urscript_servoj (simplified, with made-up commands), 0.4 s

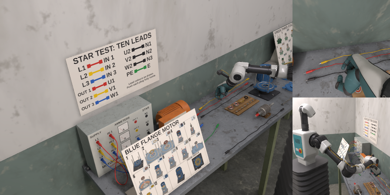R joints 7 52 82 -139 64 -103, 481 -458 78, 31 40 -86, 34 -89 -29, 10, tips 18 29 106, 17 65 108, 7 43 74, -10 40 66, -22 39 60. Torso joints 448. Base. Camera 474 1017 1004, 26 -81 -52, -96 -25 -9
servoj([0.1258, 0.9107, 1.4253, -2.4334, 1.1112, -1.8009])
rq_move(228)
set_thumb([0.018, 0.029, 0.106])
set_index([0.017, 0.065, 0.108])
set_middle([0.007, 0.043, 0.074])
set_ring([-0.010, 0.040, 0.066])
set_little([-0.022, 0.039, 0.060])
set_torso([0.448])
set_base([0.000, 0.000, 0.0000])

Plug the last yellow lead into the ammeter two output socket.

servoj([0.2573, 0.7979, 1.2334, -2.4848, 0.9675, -2.2344])
rq_move(227)
set_index([0.017, 0.066, 0.107])
set_little([-0.021, 0.039, 0.060])
set_base([0.000, 0.000, -0.0001])
